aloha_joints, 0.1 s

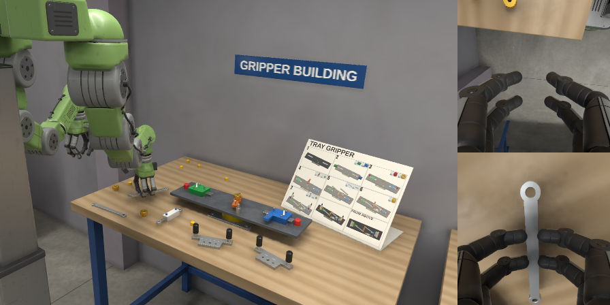R joints -36 32 7 50 145 109 115, 514 116 867, 0 1 -100, 41 91 1, 11, tips 19 -14 130, 18 12 130, -18 12 130, -18 -14 130. L joints 30 -12 59 71 106 164 81, 428 398 1009, 0 0 -100, -100 -9 0, 30, tips 19 23 146, 18 -23 146, -18 -23 146, -18 23 147. Torso joints 817. Base. Camera -476 -915 1534, 80 51 -32, 55 -84 4
[0.522, -0.208, 1.024, 1.245, 1.847, 2.860, 1.414, 0.24, 0.019, 0.023, 0.146, 0.018, -0.023, 0.146, -0.018, -0.023, 0.146, -0.018, 0.023, 0.147, -0.624, 0.566, 0.130, 0.879, 2.533, 1.905, 2.009, 0.08, 0.019, -0.014, 0.130, 0.018, 0.012, 0.130, -0.018, 0.012, 0.130, -0.018, -0.014, 0.130, 0.817, 0.000, 0.000, 0.000]

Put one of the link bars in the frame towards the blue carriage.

[0.522, -0.208, 1.024, 1.246, 1.847, 2.859, 1.415, 0.23, 0.019, 0.023, 0.146, 0.018, -0.023, 0.146, -0.018, -0.023, 0.146, -0.018, 0.022, 0.146, -0.610, 0.512, 0.229, 0.960, 2.431, 2.098, 1.976, 0.00, 0.019, -0.013, 0.129, 0.018, 0.008, 0.128, -0.018, 0.008, 0.128, -0.018, -0.010, 0.128, 0.817, 0.000, 0.000, 0.000]
